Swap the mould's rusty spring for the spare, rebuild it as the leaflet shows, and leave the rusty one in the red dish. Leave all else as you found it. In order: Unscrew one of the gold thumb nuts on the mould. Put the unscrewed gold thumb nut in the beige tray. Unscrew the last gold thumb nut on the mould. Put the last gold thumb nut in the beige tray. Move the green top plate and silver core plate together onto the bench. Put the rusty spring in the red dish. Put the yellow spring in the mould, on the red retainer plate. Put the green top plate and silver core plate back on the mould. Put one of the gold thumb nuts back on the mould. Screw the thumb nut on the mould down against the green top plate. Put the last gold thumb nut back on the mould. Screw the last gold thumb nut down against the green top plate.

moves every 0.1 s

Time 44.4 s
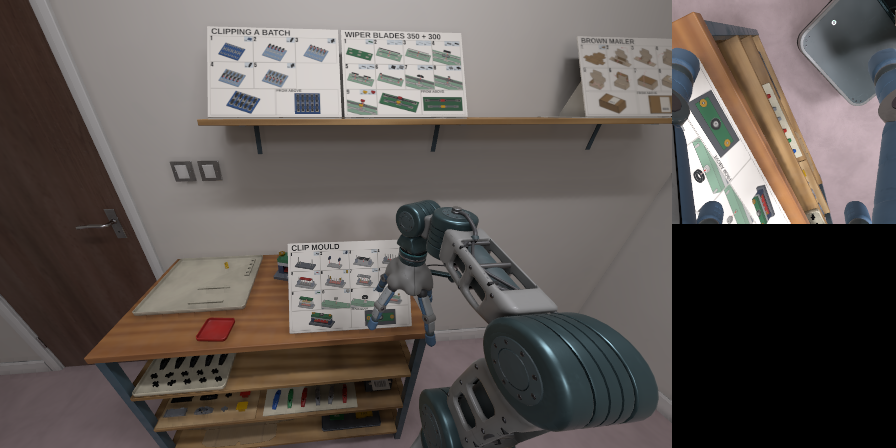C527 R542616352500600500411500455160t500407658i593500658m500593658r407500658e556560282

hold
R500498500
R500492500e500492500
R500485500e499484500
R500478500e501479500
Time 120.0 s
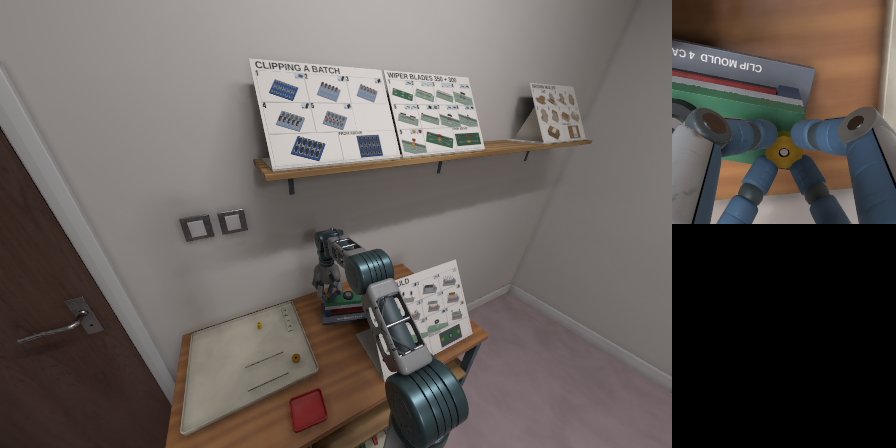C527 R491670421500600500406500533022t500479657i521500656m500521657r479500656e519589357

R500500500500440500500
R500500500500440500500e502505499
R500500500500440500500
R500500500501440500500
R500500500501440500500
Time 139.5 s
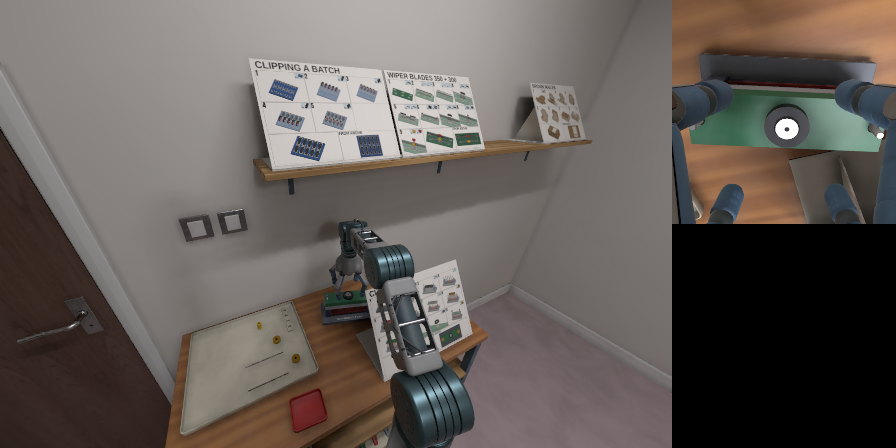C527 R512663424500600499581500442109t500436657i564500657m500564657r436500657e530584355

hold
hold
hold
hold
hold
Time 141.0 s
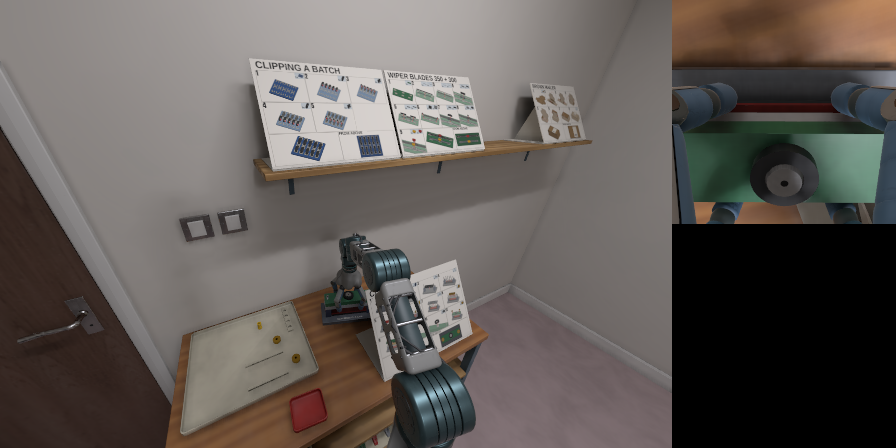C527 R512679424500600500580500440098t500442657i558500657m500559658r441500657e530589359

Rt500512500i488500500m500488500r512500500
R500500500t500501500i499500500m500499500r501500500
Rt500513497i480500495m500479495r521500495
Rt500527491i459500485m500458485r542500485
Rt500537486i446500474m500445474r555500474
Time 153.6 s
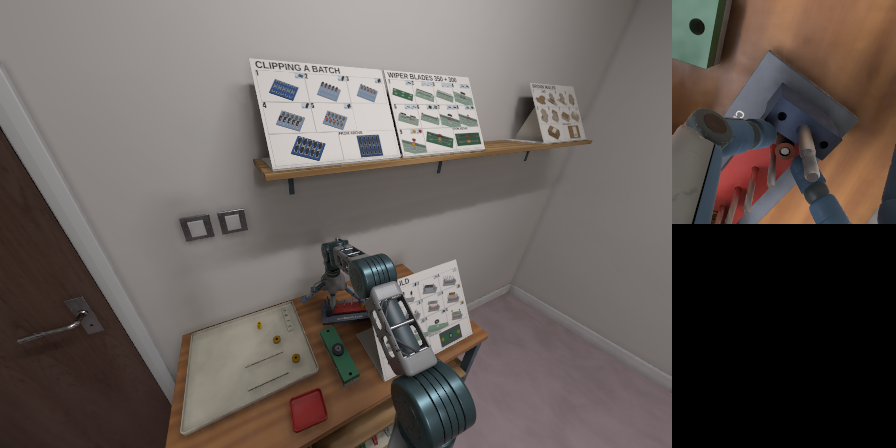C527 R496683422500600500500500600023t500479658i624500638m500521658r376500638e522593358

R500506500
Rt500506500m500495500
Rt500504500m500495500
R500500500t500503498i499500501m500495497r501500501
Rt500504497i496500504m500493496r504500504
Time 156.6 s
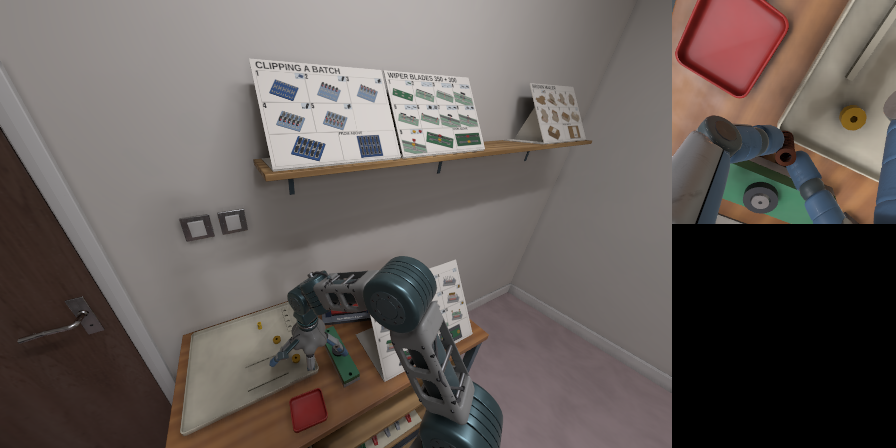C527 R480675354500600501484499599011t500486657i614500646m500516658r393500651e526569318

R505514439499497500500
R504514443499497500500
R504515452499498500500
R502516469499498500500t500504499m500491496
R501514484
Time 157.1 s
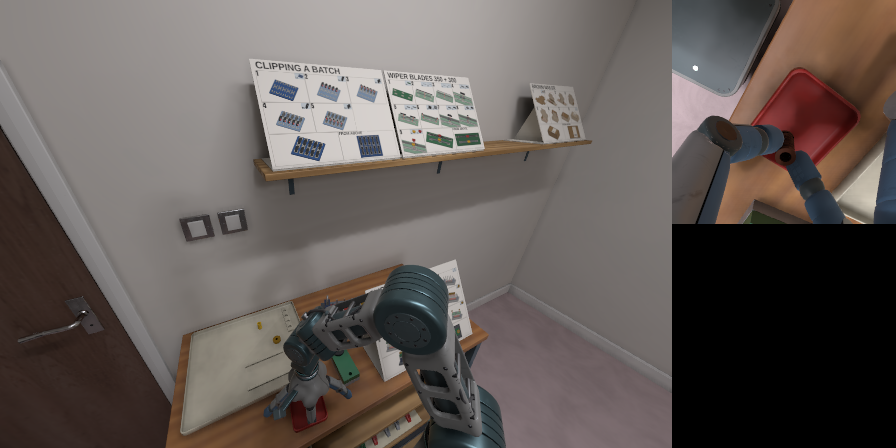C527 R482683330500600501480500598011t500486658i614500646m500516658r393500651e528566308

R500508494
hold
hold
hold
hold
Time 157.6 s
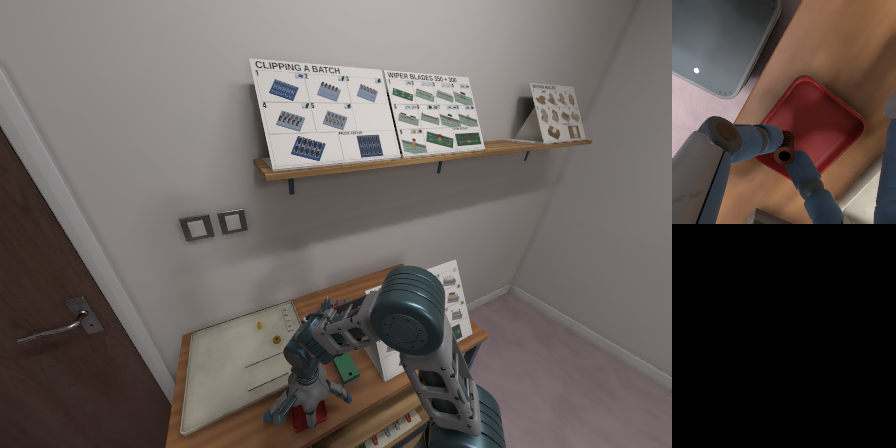C527 R482685329500600500480500598011t500485658i614500646m500515658r393500651e527567308

R495501507
R491504514
R492511512
R497516506
R499514502
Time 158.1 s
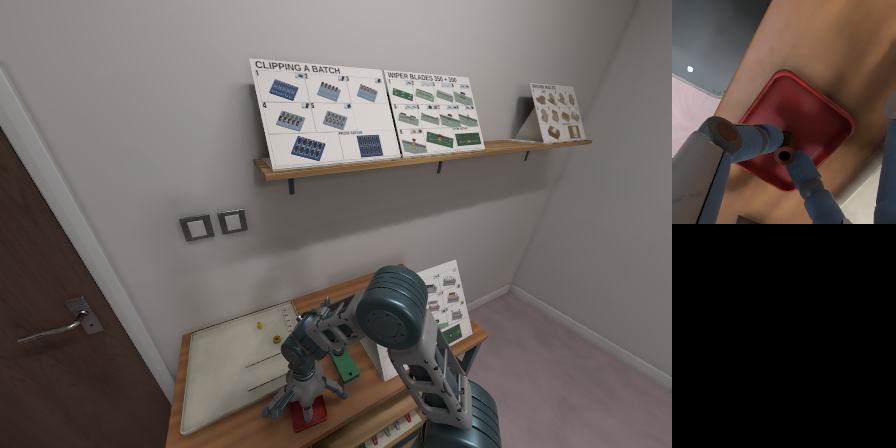C527 R479689333501600500480501598011t500485658i614500646m500515658r393500651e522570312

R500509501t500504498m500494497
R500505500t500501499m500498499
Rt500499500m500501500
Rt500497500m500503500
Rt500495500m500505500
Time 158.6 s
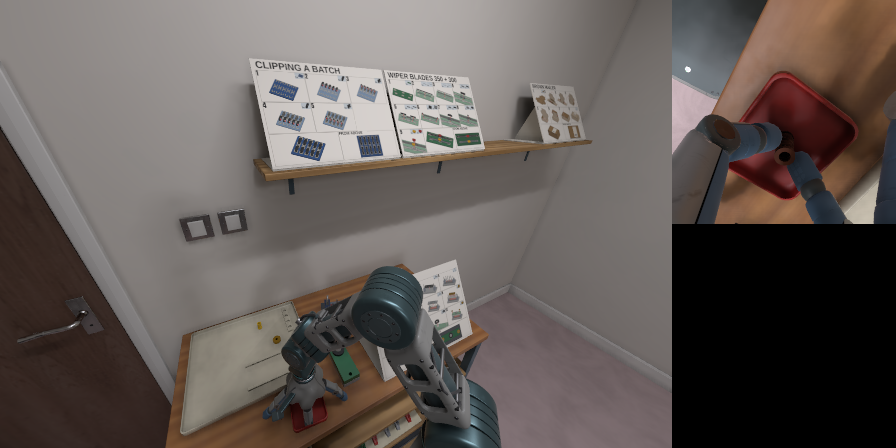C527 R479691333500600500480500598015t500483658i614500646m500518658r393500651e520571312

Rt500492499i505500496m500508499r492500494
Rt500494499i507500495m500504499r487500491
Rt500497500i506500495m500502500r488500491
R500498500i506500495r491500493
R500489500t500501500r494500495
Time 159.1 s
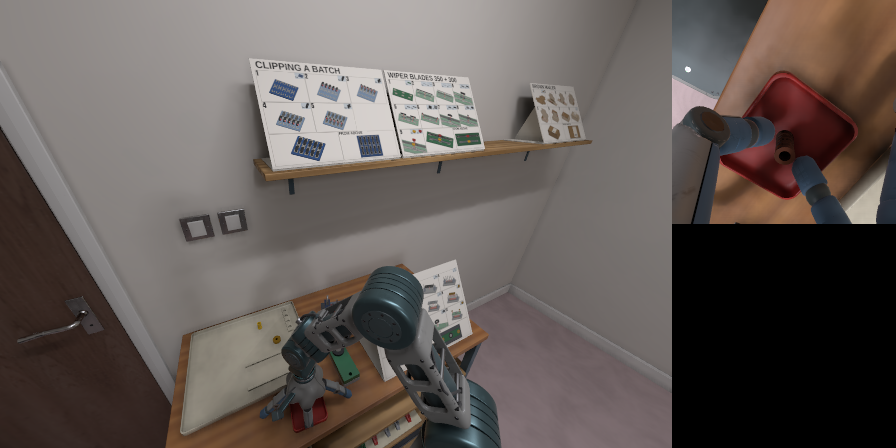C527 R479691333500600500480500598027t500477658i622500640m500523658r380500641e521571312

R499479501
R494475508r498500498
R486477518i501500499r499500499e504499502
R475484531500499500500
R466491541500498500500
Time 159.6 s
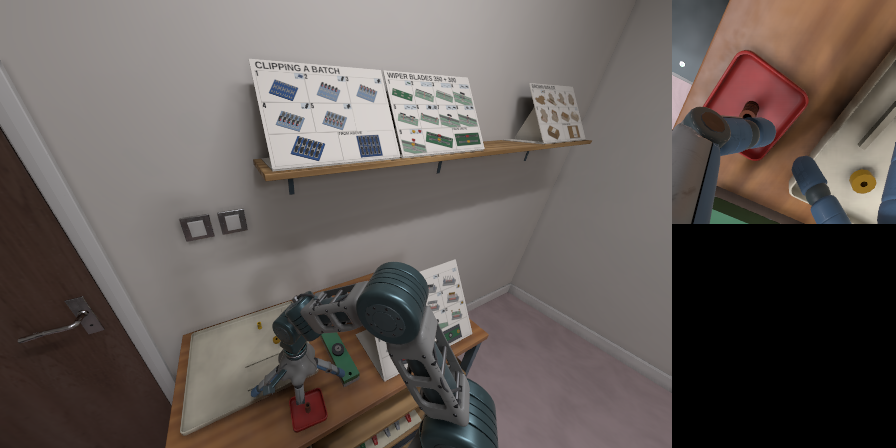C527 R471679343500600500479500598026t500478658i624500638m500523658r376500638e522569314

R461498548500498500500
R459500550500498500500
R460500550
R459501550501498500500
R459501550501498501500e466528532
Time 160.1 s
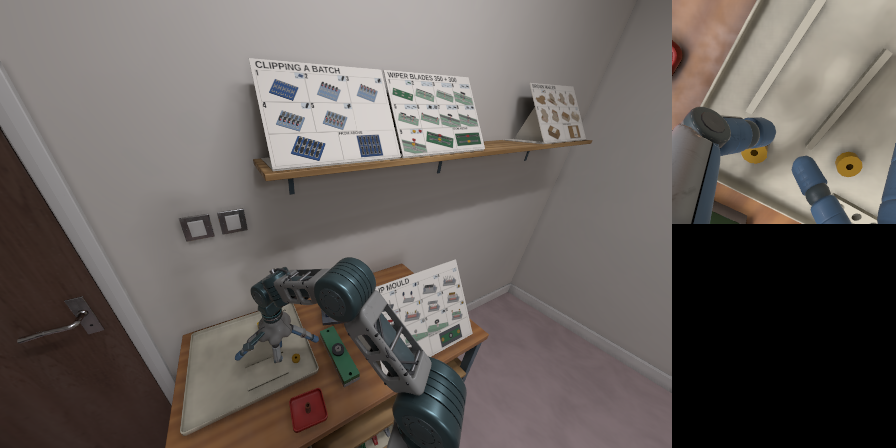C527 R450679369501600499475501597026t500478658i624500638m500523658r376500638e504580332

R459501550501498501500
R460501550501498501500
R459501550501498501500
R461501547501498500500
R465501542
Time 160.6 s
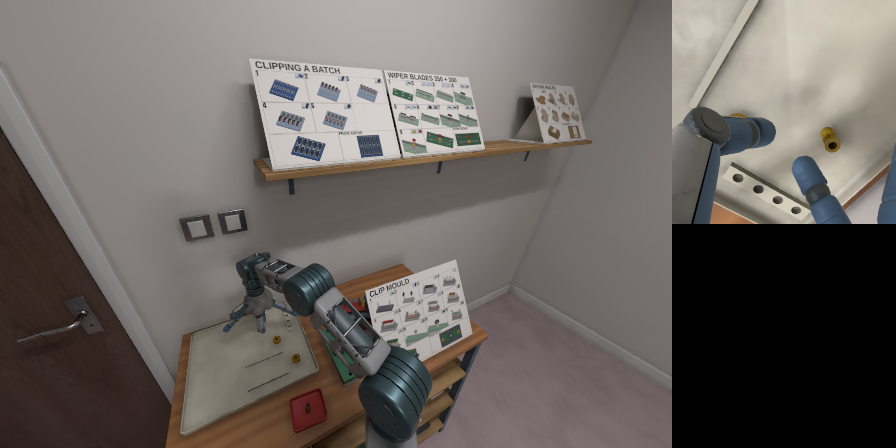C527 R429680395501600499472501596026t500478658i624500638m500523658r376500638e484596349

R473501531
R482500521
R491499511
R497500504
hold
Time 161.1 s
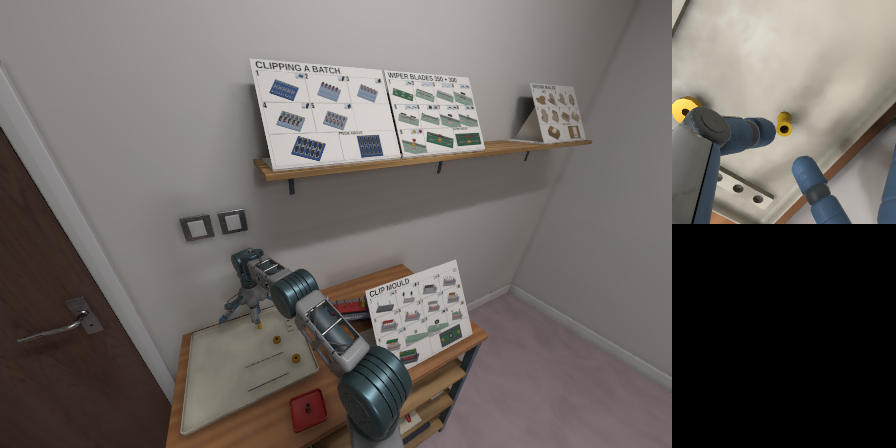C527 R423680403500600499472501596026t500478658i624500638m500523658r376500638e474604354

hold
R500508500
R500517501e501510501
R500521501e501512501
R500520501e500510501
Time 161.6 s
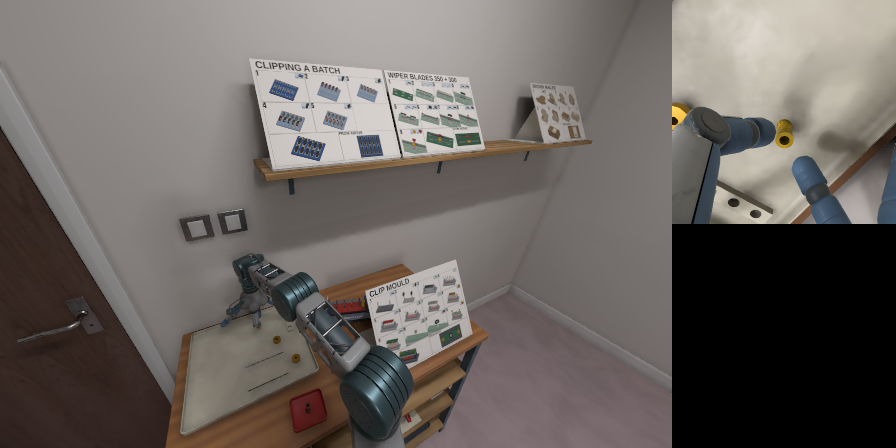C527 R422687403500600500472500596026t500478658i624500638m500523658r376500638e474607354

R500517500
R500513500500499500500
R500506500
R500502500
hold
hold
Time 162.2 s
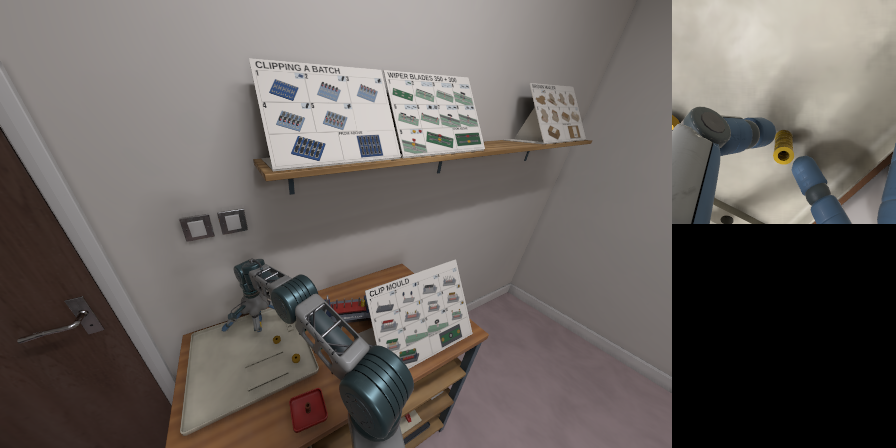C527 R422691403500600500471500596026t500478658i624500638m500523658r376500638e473610355

Rt500505500m500494500
hold
Rt500505500m500494500
Rt500505500m500494500
Rt500502499m500497499
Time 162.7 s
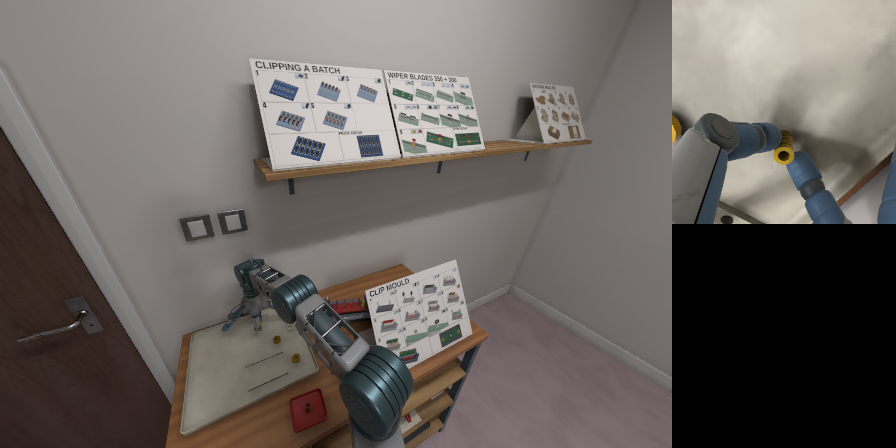C527 R422691403500600500471500596013t500484658i624500638m500516658r376500638e473610355

Rt500504498i498500502m500493497r504500503
Ri495500504m500493496r507500506
Rt500505498i493500506
Ri493500506r507500505
Ri493500505r507500505
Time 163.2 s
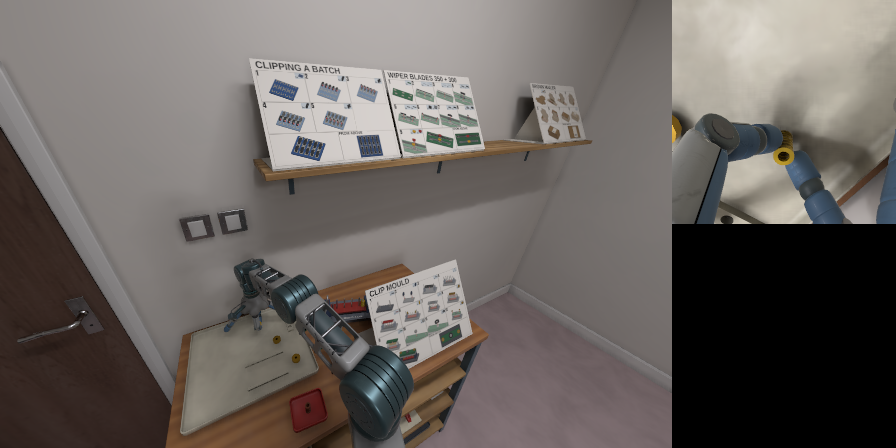C527 R422691403500600500471500596011t500485657i617500645m500515657r384500645e473610355

Ri495500504r507500505
R500498500
R501490500i496500503r505500503
R503480500500501501500i499500500r504500503
R511472501500502501500
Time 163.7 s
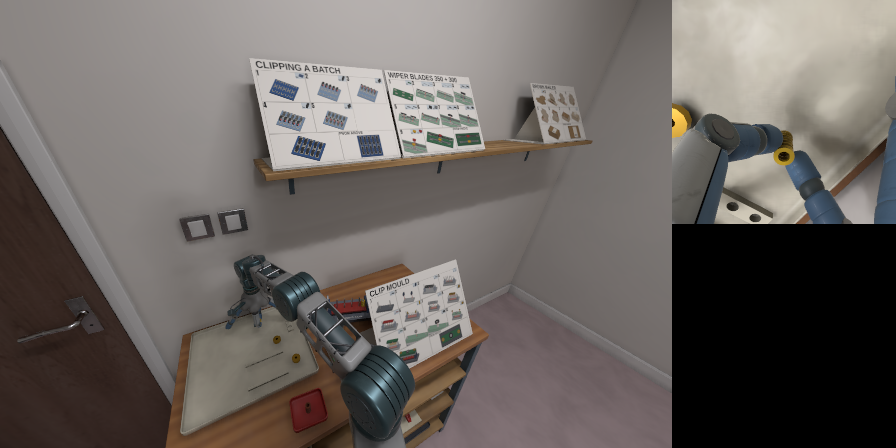C527 R424686403499600500472500596011t500485657i611500648m500515657r392500650e474607355

R522469502500502500500i499500500
R538470504500503500500i495500503
R550474506500505500500e541477498
R557477507500506500500
R558479507499506499500
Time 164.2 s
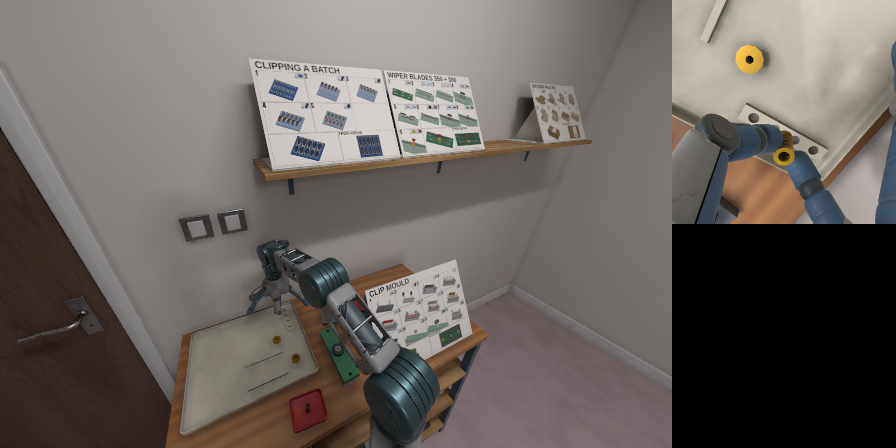C527 R447671406499600501480499598011t500485657i607500651m500515657r393500651e492594353

R556479507499506499500
R556479508499506500500
R557479510499506500500
R556480512499506500500
R553481516499506499500e530495501
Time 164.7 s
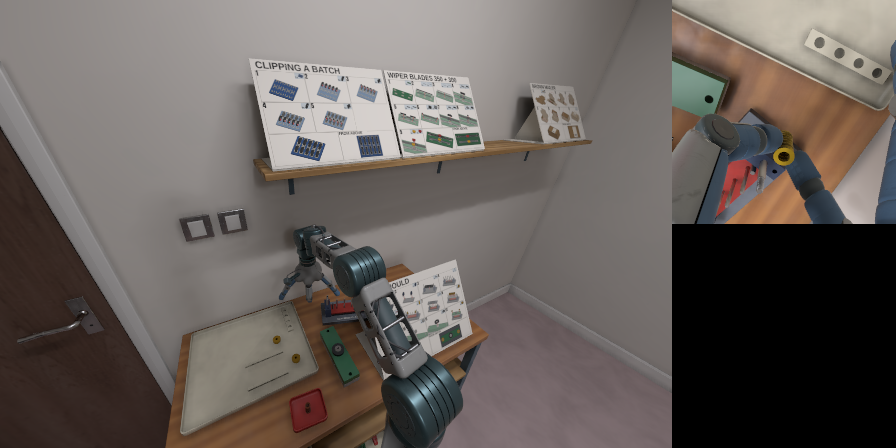C527 R477660412499600500490500600011t500485657i607500651m500515657r393500651e513584351

R549482519500506499500
R541491520500505500500
R532502518500504500500
R522518514500503499500
R515531510500503499500
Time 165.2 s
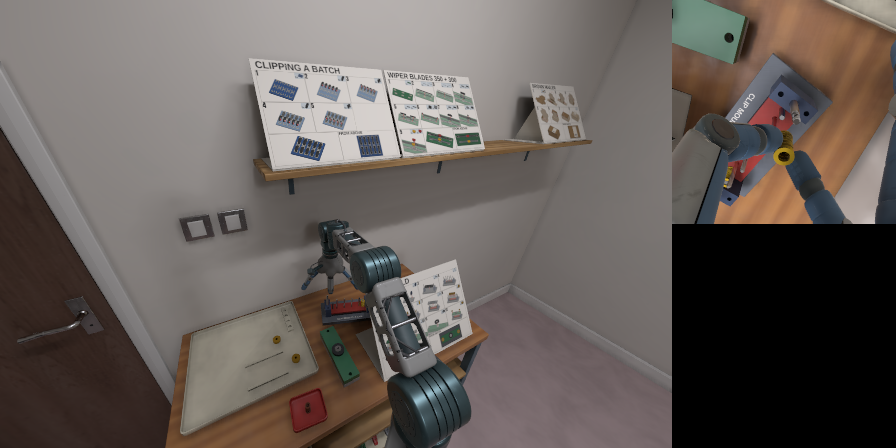C527 R495662421500600500498500600011t500485657i607500651m500515657r393500651e522585354

R508535505500502500500
R504532502
R501525500501501500500
R500519500e500510503
R499510500
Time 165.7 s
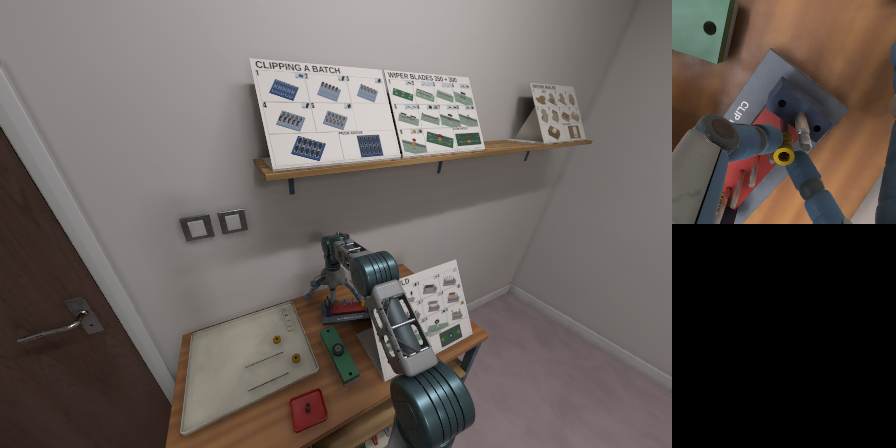C527 R497676422500600500500500600011t500485657i607500651m500515657r393500651e523591357

R500503500500500500500
hold
hold
R500500500
R500501500
R500503500
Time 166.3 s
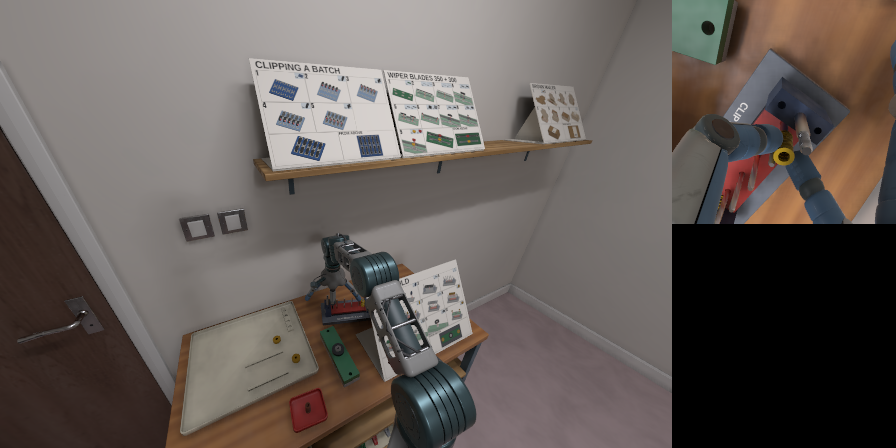C527 R496676422500600500500500600011t500485657i607500651m500515657r393500651e523591357

R500504500
R500505500
R500506500
R501506500
R501505500
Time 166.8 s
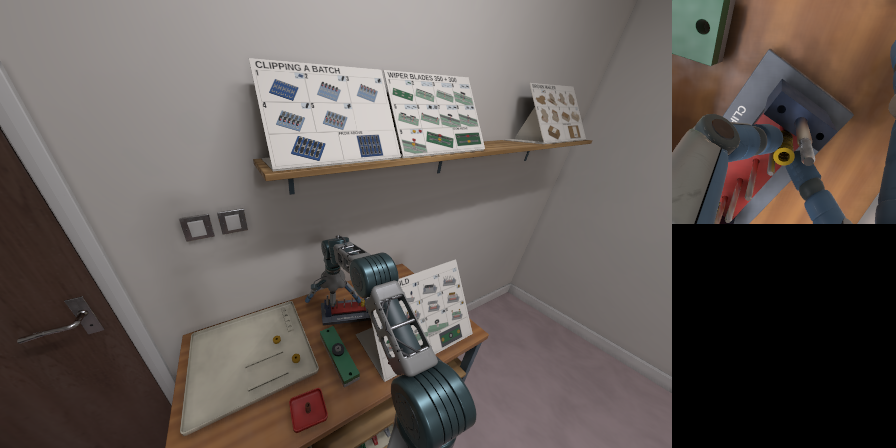C527 R497679422500600500500500600011t500485657i607500651m500515657r393500651e523592358

R500505500
R500506500
R500506500
R500505500
R500505500
